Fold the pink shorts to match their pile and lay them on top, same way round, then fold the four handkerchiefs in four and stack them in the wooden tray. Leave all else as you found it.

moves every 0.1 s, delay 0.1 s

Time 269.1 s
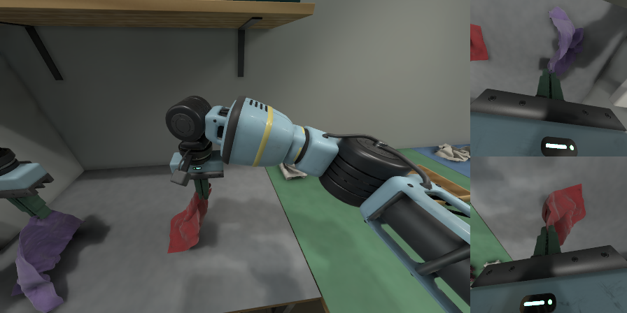C534 R477579321500600500401500490002e551540302 L389576306500600500400500492002e359541237 E494534

R497481501e496477497 L500475496500514500500
R498482502e496483498 L500475496500514500500
R499485501e497490498 L501477496500513500500e501498502
R501485502 L502476496501513500500e502492502
R504485502 L505475496501513499500e502486500
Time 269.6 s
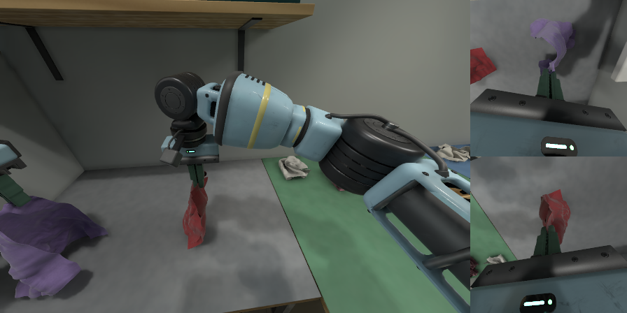C534 R475569321500600500401500489002e548532300 L389563304500600500402500518002e360537238 E494534

R506486502e504487498 L509474496502514499500e502484499
R509486503e507482497 L512474495502514499500e502483499
R511486504500501500500e509485498 L515475495502513499500e503484500
R514487503 L517476495502513499500e504487503
R516488503 L519476496502514499500
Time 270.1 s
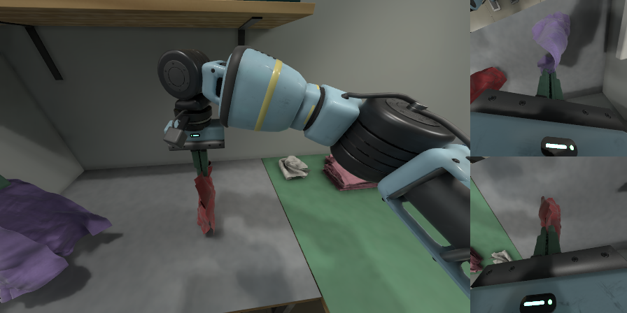C534 R479561323500600500401500490002e551525299 L394549302502600504410500543002e362529238 E494534

R517489504e514490499 L521477496501514498500
R518491504e515487498 L521480496501513498500
R519492504e517490498 L521483497502513499500
R519494504 L521486497502514499500
R519497504 L521488498502513499500
